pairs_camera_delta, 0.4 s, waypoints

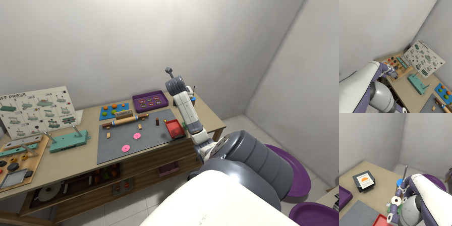R 66 -94 738, -24 35 91, 88 -32 36, 10, tips 18 29 106, 18 64 108, 6 45 63, -10 43 56, -22 42 51. L -564 179 186, 17 -11 98, 98 -8 -18, 96, tips 15 12 123, 21 -106 124, 4 -106 125, -13 -107 122, -28 -104 102. Base. Head -49 42. Camera 724, 0 -74 -67

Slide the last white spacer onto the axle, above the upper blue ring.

R: position x=+60 y=-59 z=-36 rotation rx=+0.1 ry=+2.5 rz=+1.8 grip=-10 thumb thumb_x=+0 thumb_y=+3 thumb_z=-2 index index_x=+1 index_y=-6 index_z=-3 middle middle_x=+0 middle_y=+0 middle_z=+0 ring ring_x=+0 ring_y=+0 ring_z=+0 little little_x=+1 little_y=-1 little_z=+1 | base forward=+0 left=+0 turn_left=+0.0
